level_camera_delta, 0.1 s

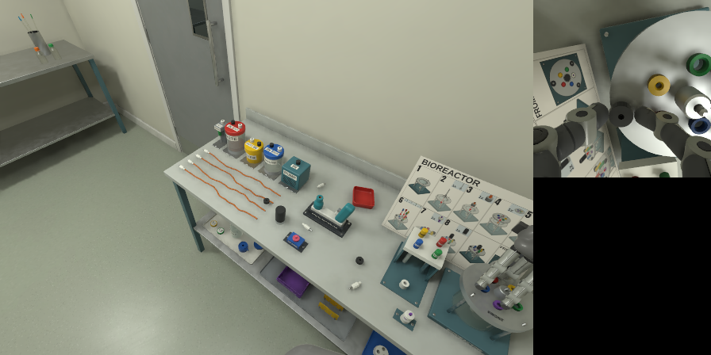R 679 705 331, 0 100 -1, -80 -1 -61, 27, tips 0 -27 176, 30 125 157, 0 24 178, -30 125 157. Base. Camera 877, 0 72 70, 100 0 0

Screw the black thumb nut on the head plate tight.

R500500500500500500481t500507500i500500500m500494500r500500500
